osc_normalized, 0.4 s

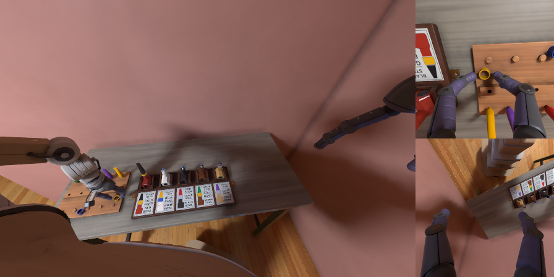R 345 -193 448, 0 0 -100, 0 100 0, 126, tips 0 -74 146, 0 74 147. L 183 499 35, 0 0 -100, -46 89 0, 30, tips 0 24 146, 0 -24 147. Base. Head 20 45. Camera 91 30 650, 66 24 -71, 34 -94 0

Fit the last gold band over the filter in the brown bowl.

[0.000, 0.000, 0.000, 0.000, 0.000, 0.000, -1.00, 0.000, 0.000, 0.000, 0.000, 0.000, 0.000, 0.003, -0.003, -0.048, -0.001, 0.004, 0.015, 0.76, 0.000, -0.041, 0.000, 0.000, 0.038, 0.000, 0.000, 0.000, 0.000, 0.000, 0.000]
